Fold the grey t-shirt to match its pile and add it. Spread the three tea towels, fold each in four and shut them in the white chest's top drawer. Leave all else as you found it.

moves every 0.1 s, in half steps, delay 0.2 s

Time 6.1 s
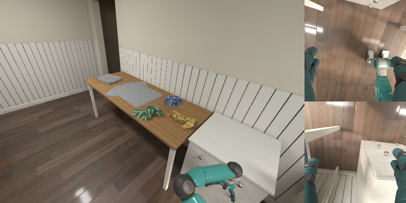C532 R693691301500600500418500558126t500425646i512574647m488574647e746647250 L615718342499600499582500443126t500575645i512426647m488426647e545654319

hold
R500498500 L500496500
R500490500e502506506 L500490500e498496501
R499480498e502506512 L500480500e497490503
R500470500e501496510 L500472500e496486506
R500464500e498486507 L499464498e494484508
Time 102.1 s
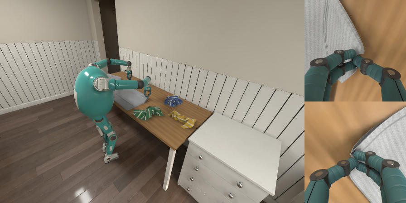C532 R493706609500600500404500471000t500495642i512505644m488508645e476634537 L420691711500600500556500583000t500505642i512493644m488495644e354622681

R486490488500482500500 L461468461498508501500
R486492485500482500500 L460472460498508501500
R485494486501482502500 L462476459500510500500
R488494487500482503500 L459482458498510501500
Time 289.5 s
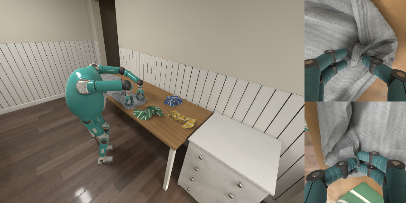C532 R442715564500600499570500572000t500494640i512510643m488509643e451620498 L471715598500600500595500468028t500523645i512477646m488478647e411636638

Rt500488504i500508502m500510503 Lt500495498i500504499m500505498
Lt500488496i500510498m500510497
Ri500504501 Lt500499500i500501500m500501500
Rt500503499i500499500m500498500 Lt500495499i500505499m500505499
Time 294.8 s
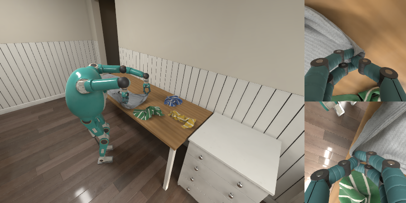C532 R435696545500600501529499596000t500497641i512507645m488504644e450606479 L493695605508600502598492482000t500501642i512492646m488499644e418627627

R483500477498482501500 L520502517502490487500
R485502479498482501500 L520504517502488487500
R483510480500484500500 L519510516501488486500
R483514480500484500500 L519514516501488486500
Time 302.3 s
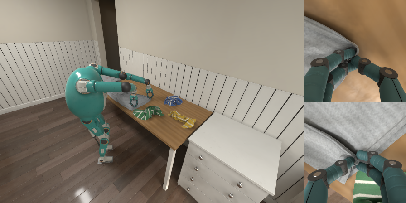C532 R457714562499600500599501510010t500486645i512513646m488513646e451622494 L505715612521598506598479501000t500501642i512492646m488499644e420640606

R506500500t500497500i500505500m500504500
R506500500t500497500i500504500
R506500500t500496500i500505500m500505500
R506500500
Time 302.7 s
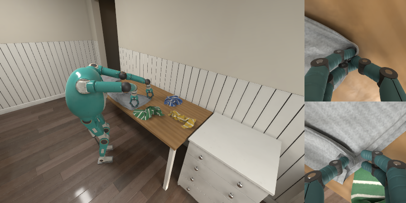C532 R458714562499600500599501510022t500480645i512519647m488519647e451623494 L505715612521598506598479501000t500501642i512492646m488499644e420640606

R504500502t500496500i500505500m500505500
R504500502
R504500502t500496500i500503500m500503500
R503500500
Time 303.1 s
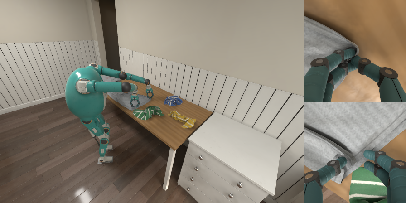C532 R459714562499600500599501510033t500475646i512524647m488525647e451623494 L505715612521598506598479501000t500501642i512492646m488499644e420640606

hold
hold
hold
R510500502t500496500i500505500m500505500 L500492500498492501500e502496506
R520498501t500497500i500504500m500504500 L499482498497484503500e503490519
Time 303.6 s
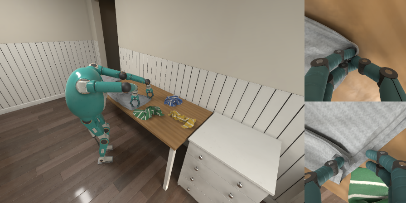C532 R459714562499600500599501510038t500472646i512526647m488527647e451623494 L505715612521598506598479501000t500501642i512492646m488499644e420640606

R527494503t500490500i500511500m500510500 L499474496494478502500
R528488505500498497500e499492508 L493470492493474501500
R524476503500492497500e500482506 L488468486493470501500
R518464503500486500500 L481468484493468501500
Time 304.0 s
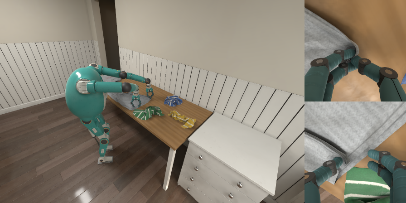C532 R463714562499600500599501510047t500467646i512531647m488531647e451624495 L505711611519598506597481511000t500501642i512492646m488499644e421638609

R510458499500486500500 L480472480493470504500
R499458493500488500500 L482480482494476505500
R488460486500490500500 L486486483495480504500
R480462480498490501500 L487490485497482503500
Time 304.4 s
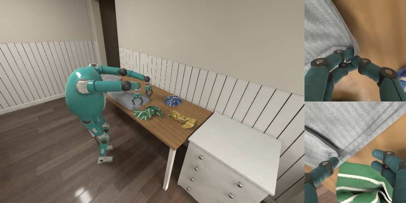C532 R467705563501600500598499519059t500461646i512538647m488537647e451618493 L501704608516599505592483536000t500501642i512492646m488499644e419633620

R475462477500492500500 L485490486497484503500
R472466474500492500500 L485492486495484504500
R475468471500492500500 L486494483495482504500
R480470470498490501500 L484494482495482504500
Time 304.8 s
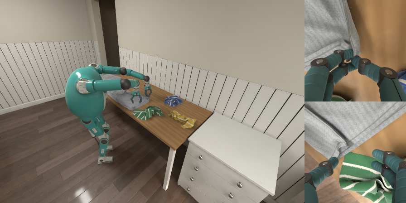C532 R463698559501600500597499525059t500461646i512538647m488537647e451613489 L498702605514599505587485547000t500501642i512492646m488499644e419631622

R481472469498490501500e495472470 L484494482497482503500
R481474469500492500500 L483494480497482503500
R481474466500490500500 L480496480495480504500
R479476463498488501500 L478500477497478505500
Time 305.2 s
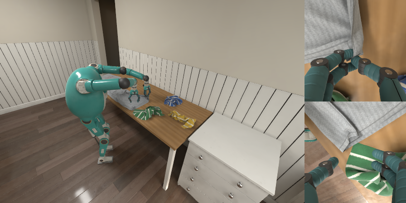C532 R458691552501600500595499533060t500461646i512538647m488537647e450606480 L494701600511599503579489560000t500501642i512492646m488499644e418630624

R477478464498488501500 L474504472497476505500
R476478466500488500500 L472506471495474507500
R475482468501484502500 L471510469495470507500
R475488474500484503500 L471514469495468507500
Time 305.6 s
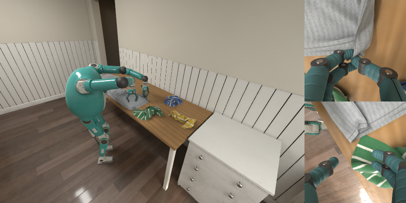C532 R453686544501600500591499541060t500461646i512538647m488537647e449602471 L489701595507600502568493573000t500501642i512492646m488499644e418630626

R478494477498484501500 L471520469497466505500
R480496480500482500500 L474524472497464505500
R484498485500482500500 L478528477497464505500
R490500488500484500500 L484530482498466504500
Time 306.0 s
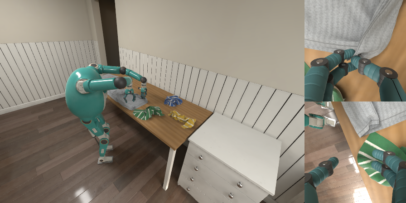C532 R449683539500600500587500550060t500461646i512538647m488537647e447601467 L483704589503600501551498586000t500501642i512492646m488499644e418631626

R492502491498484501500 L488530486498470504500
R495502494498486501500 L493528492500472503500
R497500497500490500500 L496524498500478500500
R499498498500492500500 L499516498500484500500
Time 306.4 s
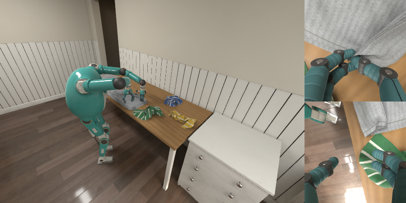C532 R446683536500600500579500561060t500461646i512538647m488537647e447601464 L479710585500600500528500596000t500501642i512492646m488499644e418635625

L499508498
R500500500 L499504498
hold
hold
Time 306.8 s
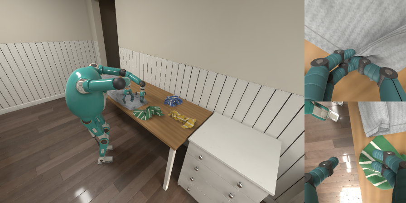C532 R446683535500600500575500566060t500461646i512538647m488537647e446601463 L479714585500600500516500599000t500501642i512492646m488499644e417637624

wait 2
L499500498
L497500497t500480487i500522489m500516492
L497500497t500480486i500522488m500516491
L496500495t500479486i500523488
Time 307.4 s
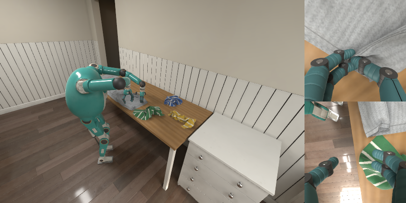C532 R446683535500600500576500565060t500461646i512538647m488537647e446601463 L478714584500600500516500599000t500501642i512492646m488499644e417637624

L496500495m500516490
L496500495t500480486
L495500494t500486492i500517492m500510495
L495500494t500501500i500505498m500498500
